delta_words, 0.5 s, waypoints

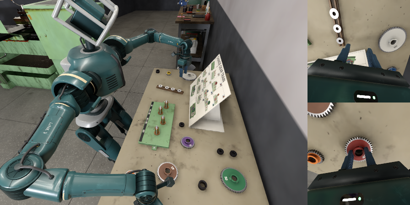R -37 665 170, 0 100 0, 63 0 -78, 33. L 196 576 965, 0 100 0, 63 0 77, 50. Base. Camera 687, -2 66 75, 100 3 0

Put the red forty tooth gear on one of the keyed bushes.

R up 20 tipaway 0 close 33 L right 0 B500500500
